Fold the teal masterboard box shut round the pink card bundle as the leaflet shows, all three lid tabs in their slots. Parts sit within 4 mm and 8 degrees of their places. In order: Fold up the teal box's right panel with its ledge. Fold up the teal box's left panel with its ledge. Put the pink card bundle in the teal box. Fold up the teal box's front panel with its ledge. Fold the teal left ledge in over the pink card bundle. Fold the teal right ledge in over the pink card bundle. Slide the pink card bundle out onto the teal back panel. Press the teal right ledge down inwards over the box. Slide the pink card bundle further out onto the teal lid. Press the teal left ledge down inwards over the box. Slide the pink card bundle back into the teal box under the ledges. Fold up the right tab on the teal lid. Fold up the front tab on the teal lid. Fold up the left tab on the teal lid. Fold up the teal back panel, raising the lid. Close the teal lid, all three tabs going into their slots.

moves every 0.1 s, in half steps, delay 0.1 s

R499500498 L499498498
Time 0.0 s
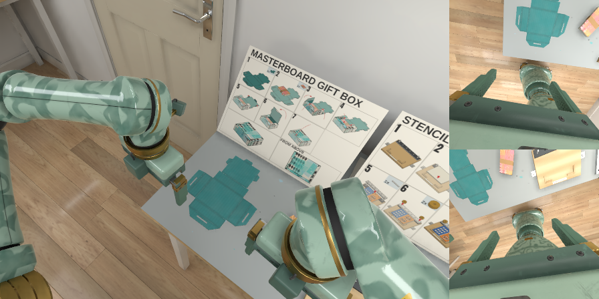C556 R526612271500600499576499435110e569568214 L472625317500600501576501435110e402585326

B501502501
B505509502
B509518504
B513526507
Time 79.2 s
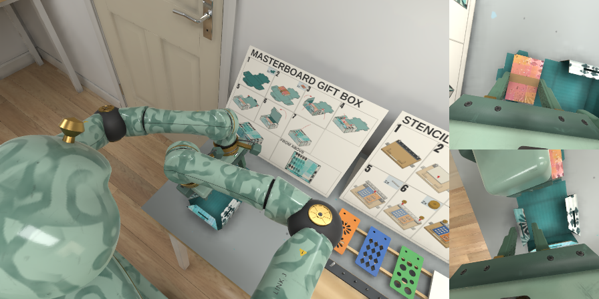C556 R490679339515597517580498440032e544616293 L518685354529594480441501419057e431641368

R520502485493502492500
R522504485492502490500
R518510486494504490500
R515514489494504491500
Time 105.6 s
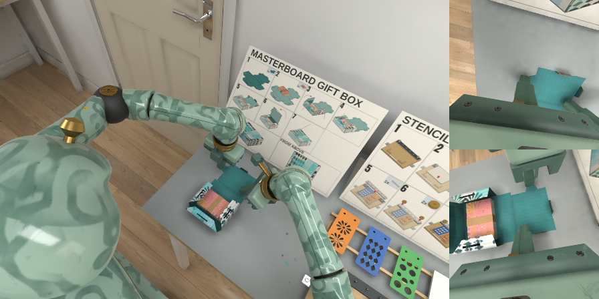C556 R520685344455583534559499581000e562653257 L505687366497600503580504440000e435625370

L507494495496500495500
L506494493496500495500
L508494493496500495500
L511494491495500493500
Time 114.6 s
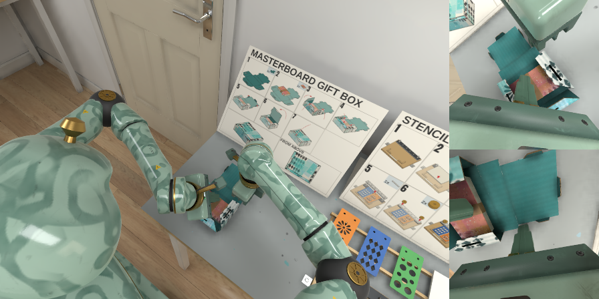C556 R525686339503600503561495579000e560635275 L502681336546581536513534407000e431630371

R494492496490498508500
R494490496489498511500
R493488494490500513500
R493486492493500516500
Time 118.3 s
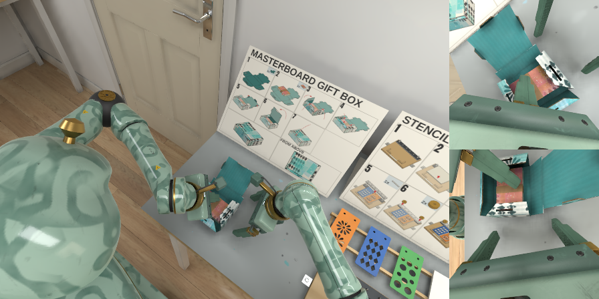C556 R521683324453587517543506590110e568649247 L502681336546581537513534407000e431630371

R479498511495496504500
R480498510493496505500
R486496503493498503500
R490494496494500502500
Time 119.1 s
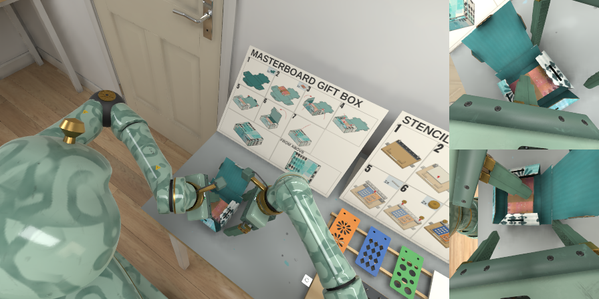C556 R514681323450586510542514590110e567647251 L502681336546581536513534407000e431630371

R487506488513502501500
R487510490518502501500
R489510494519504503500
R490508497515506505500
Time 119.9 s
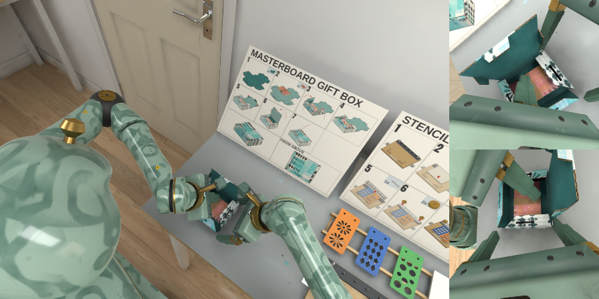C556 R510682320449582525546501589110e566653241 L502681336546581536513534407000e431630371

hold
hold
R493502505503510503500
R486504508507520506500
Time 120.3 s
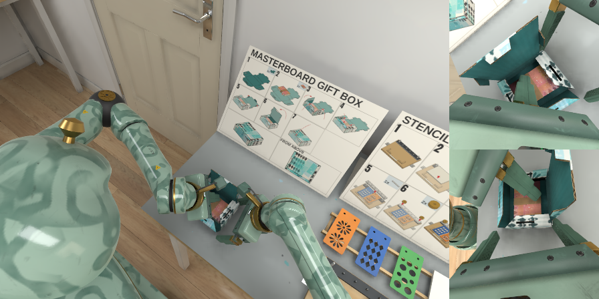C556 R510682321449581527548501588110e566654241 L502681336546581536513534407000e431630371

R482504509509522505500
R483504511510520504500
R487504512512514502500
R496504510511506500492
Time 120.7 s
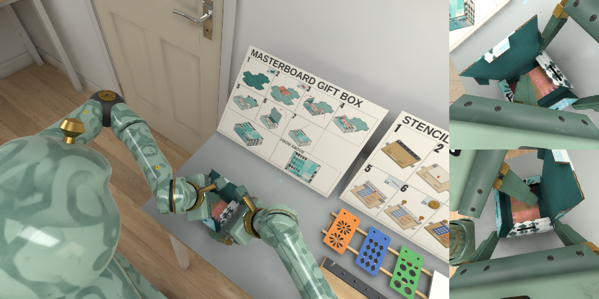C556 R507683322451578539560497580110e564657238 L502681336546581537513534407000e431630371

R503504512508500499500
R506504510504498498485
R506504509
R505504507
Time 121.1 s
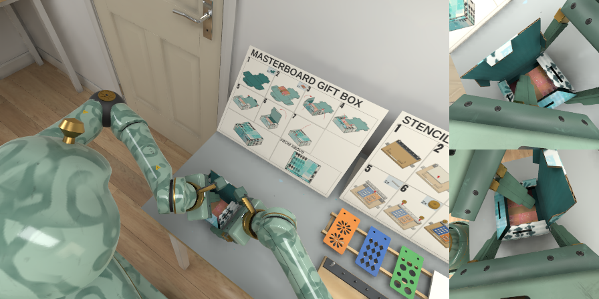C556 R507684324452577543560493579095e563659237 L502681336546581537513534407000e431630371

R502504504500500500492
hold
hold
hold
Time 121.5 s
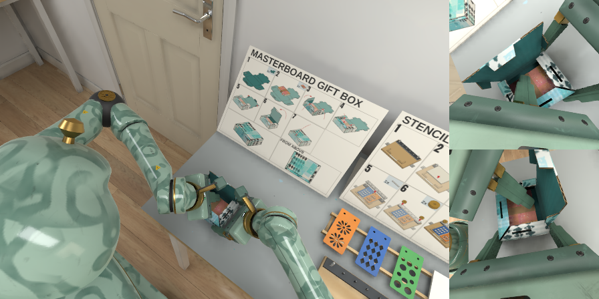C556 R508684325452576543560493580090e563659237 L502681336547581537514535407000e431630371

L500502500
R502504504500502500496 L499486498
R502504504500502500508 L493458492
R500504500 L484436487
L474426483
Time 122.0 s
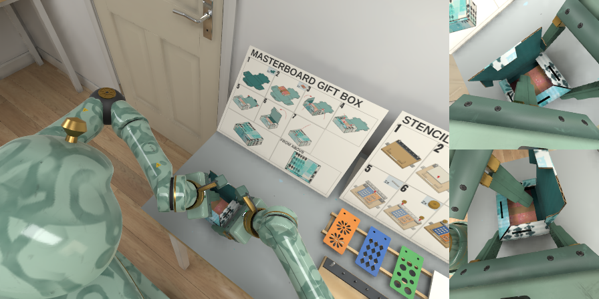C556 R508684325452576543561494579090e563659237 L502677335546581536513534407000e431627371

R500502500499500498500 L467422483499500503500
L471418488486506508500e472442511
L481420497469512515500e452464515
L501434519462516518500e445490518
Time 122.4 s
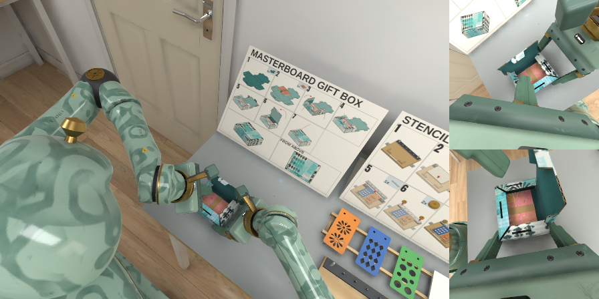C556 R508684325452577543561494579090e563659238 L496661332545583533511531406000e429613373

L522452538462518518500e460510512
L540474551459516517500e483528505
L549492556461516516500e506534498
L553508556461516516500
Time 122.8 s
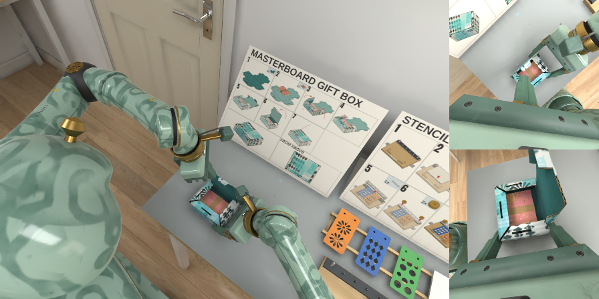C556 R508684325452577543561494579090e563659237 L501651340533594499496501400000e422616375

L552522548463518515500
L543546521463516515500
L531562496467514514500
L504550472480510508500
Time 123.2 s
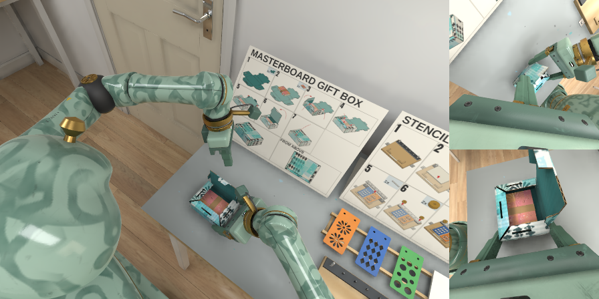C556 R508684325452577543561494579090e563659237 L511658348519593470485472405000e431624372

L482524460
L470510458504500498500
L472510464506500498500
L474516467507500495500
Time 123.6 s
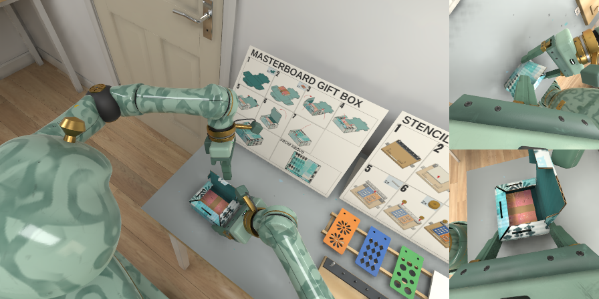C556 R508684325452577543561494579090e563659237 L508663341517592465483468407000e429627372

L476520467507500495500
L476526469507500495500
L480528472507500495500
L483530479505500496500
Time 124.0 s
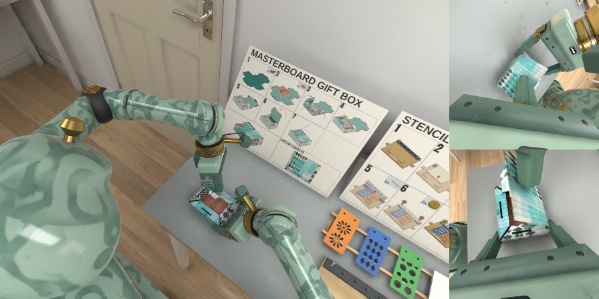C556 R508684325452577543560494579090e563659237 L502668333521593470482473405000e424631373

L487528484506500498500
L492524490504500498500
L495516493504500498500
L497510497e499514498
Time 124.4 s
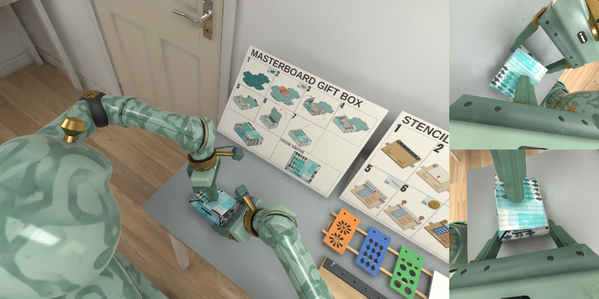C556 R508684325452577543560494579090e563659237 L500673331523594473481477404000e422634373

hold
hold
hold
hold
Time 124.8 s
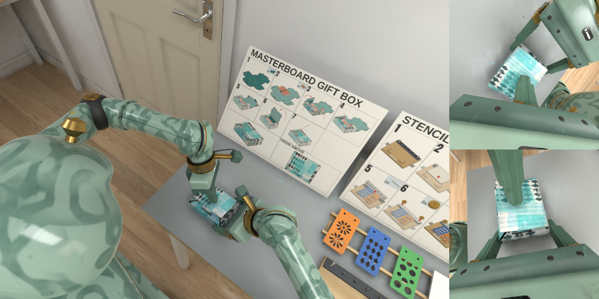C556 R508684325452577543560494579090e563659238 L500674330523594474481478404000e422635373

L496500480
L491502463
L492504469502500499500
L497506488
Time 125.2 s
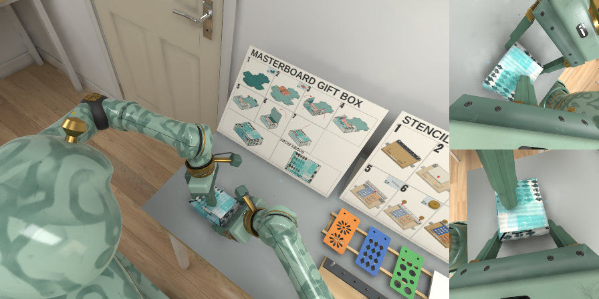C556 R508684325452577543560494579090e563659238 L499674327523594474481478404000e423635373

L498508496
L499508498
hold
hold
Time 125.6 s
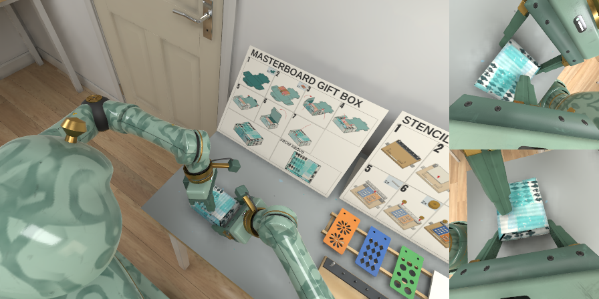C556 R508684325452577543560494579090e563659238 L499676325523594475481479404000e423636372

hold
L500502500
L500506500
L500508500
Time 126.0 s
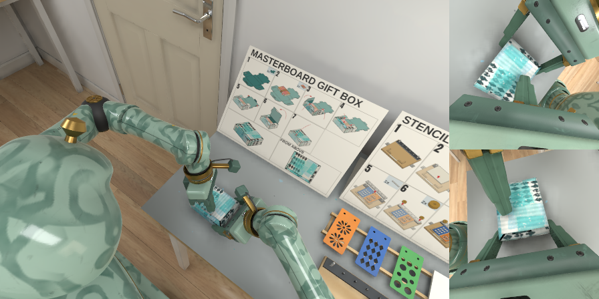C556 R508684325452577543561494579090e563659238 L499676325523594475481479404000e423637372

L500508500
L500506500
L500506500
hold
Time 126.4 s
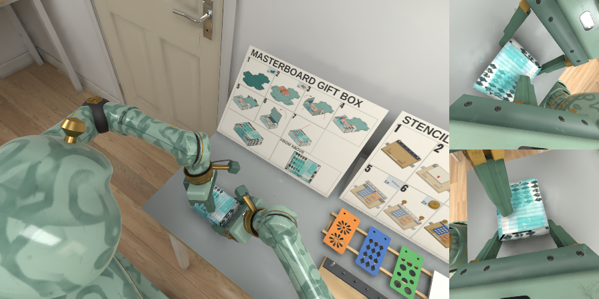C556 R508684325452577543561494579090e563659238 L499677325523594474481479404000e423637372

hold
hold
R500502500502500499515 L500496500
R505498496502500499521 L498484501
R525486472 L489458509
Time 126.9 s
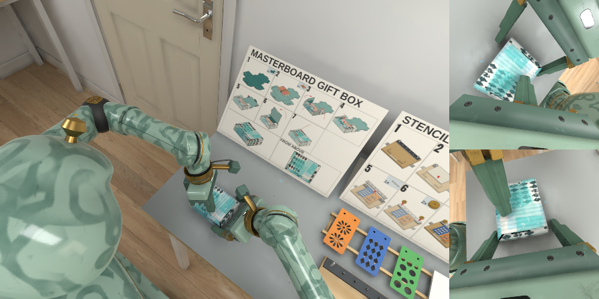C556 R509684326452576543561493579109e563659238 L499677325523594474481479404000e423637372

R552466453 L474434517499500498540
R558440452 L465430530499500498540
R550424463 L458442541500500500540
R540414471 L453458554500500500539
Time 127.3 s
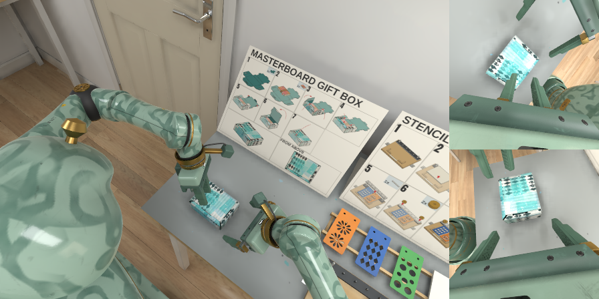C556 R518675317452576543561493579110e568652228 L493665330524594474481479404040e418630375

R533414476 L447468561e433486510
R517442484 L445474561
L448478558
R500496500 L468486537
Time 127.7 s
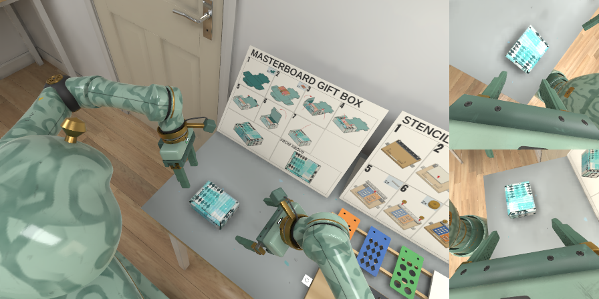C556 R523662313453577543561493579110e573642224 L483658342525594474481479404070e404625378

hold
hold
hold
hold
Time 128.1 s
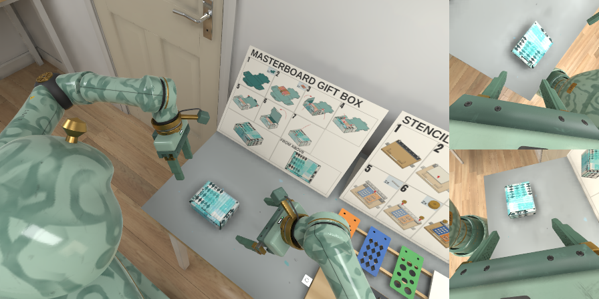C556 R524662313452577543561493579110e573641224 L480657346524594474481479404070e399624378

hold
R499498498
hold
hold
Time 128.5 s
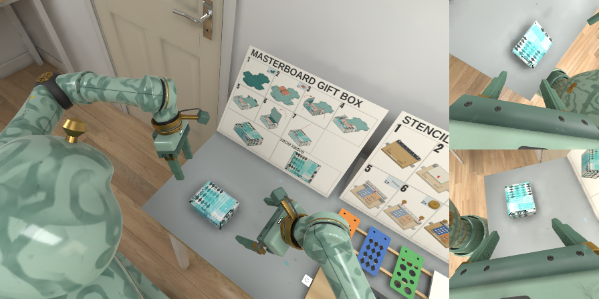C556 R524661313452577543561493579110e573641224 L480657346524594475481479404070e399624378

hold
hold
hold
hold
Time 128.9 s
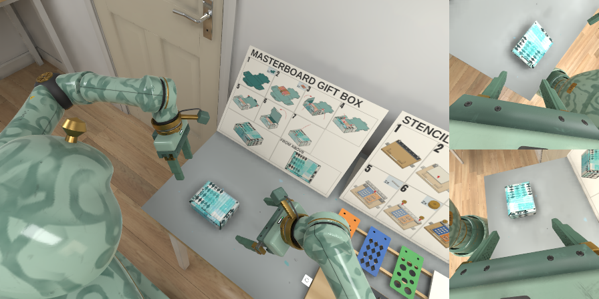C556 R524661313452577543560493579110e573641224 L480657346524594475481479404070e399624378

done
